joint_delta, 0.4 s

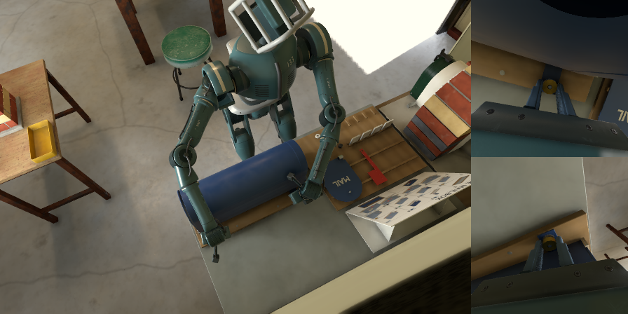R joints 84 49 -118 54 -72 78 13, 470 -461 794, -29 1 -96, -19 -98 5, 26. L joints 72 -14 -94 34 92 -87 -129, 474 -71 794, -29 0 -96, -6 100 2, 26. Torso joints 391. Base. Camera 825 -420 2023, -47 13 -87, 42 90 -9

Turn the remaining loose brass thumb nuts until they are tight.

R506497486499509497825498 L506503483507517505181498 T499 B500500500
